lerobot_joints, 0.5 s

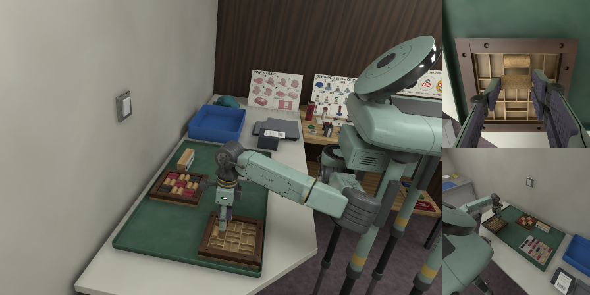R joints -91 107 77 107 70 97 -20, 601 256 88, 0 0 -100, 0 -100 0, 43. Torso joints 546. Base. Camera 515 989 741, 13 -88 -46, -98 -18 6
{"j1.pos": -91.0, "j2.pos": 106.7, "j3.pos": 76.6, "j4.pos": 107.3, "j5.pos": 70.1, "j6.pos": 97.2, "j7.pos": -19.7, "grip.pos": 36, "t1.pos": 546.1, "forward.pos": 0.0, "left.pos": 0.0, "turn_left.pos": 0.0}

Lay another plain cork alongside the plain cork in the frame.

{"j1.pos": -91.2, "j2.pos": 104.5, "j3.pos": 79.5, "j4.pos": 109.5, "j5.pos": 72.9, "j6.pos": 94.7, "j7.pos": -20.5, "grip.pos": 33, "t1.pos": 546.1, "forward.pos": 0.0, "left.pos": 0.1, "turn_left.pos": 0.0}
